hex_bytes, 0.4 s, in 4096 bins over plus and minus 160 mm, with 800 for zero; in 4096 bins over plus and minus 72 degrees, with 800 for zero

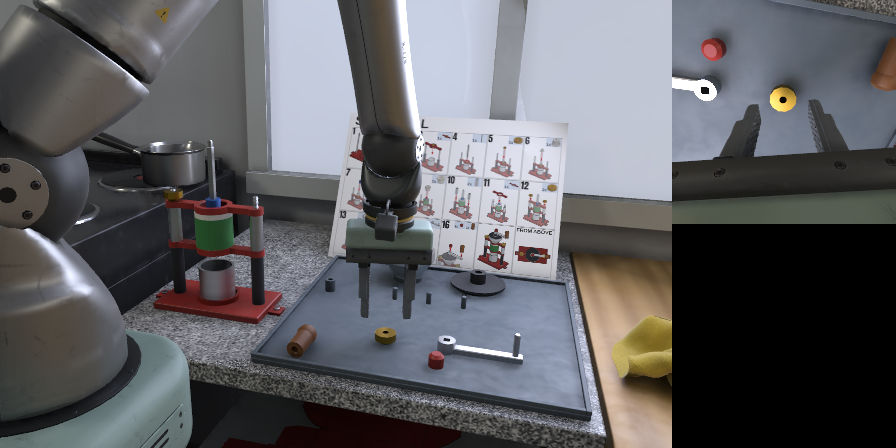R 72 353 735, 0 100 0, -100 0 5, 46. Camera 414, 0 30 95, 100 -1 0

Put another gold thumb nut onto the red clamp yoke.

8068009098018008E894D
